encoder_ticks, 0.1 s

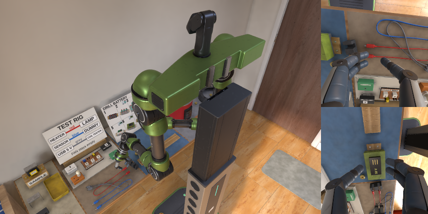R joints -45 -11 100 -29 -63 -128, 365 0 135, -2 0 -100, -100 -2 2, 50, tips 0 -34 145, 12 33 146, -12 33 146. L joints -5 -14 95 -40 -86 -81, 361 268 90, 0 0 -100, 0 100 0, 27, tips 0 23 145, 12 -21 147, -12 -22 147. Torso joints 814. Base. Camera -474 640 1409, 57 -48 -67, -66 -75 -2
1535,1925,3189,1715,1336,587,50,0,-34,145,12,33,146,-12,33,146,1993,1893,3127,1594,1066,1131,27,0,23,145,12,-21,147,-12,-22,147,814,0,0,2048

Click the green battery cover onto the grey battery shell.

done
